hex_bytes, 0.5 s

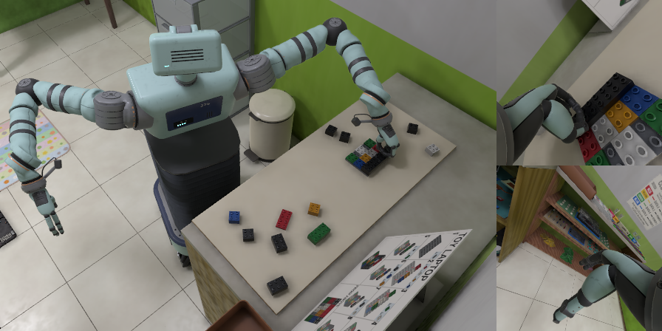R -579 1070 605, 1 100 0, 41 0 -91, 81, tips 13 -10 103, 18 89 104, 3 90 105. L 448 1037 827, 1 100 -1, -66 2 75, 0, tips 14 -34 89, 17 -42 90, 5 -37 54. Base. Camera 1892, 0 80 60, 100 0 0

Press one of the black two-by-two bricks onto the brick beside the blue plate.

80F80E7FC8008008000008008008008008008008008008007FA7E66ED7F27FF80AD7B7CE9918A87B56568A9800807849800800800
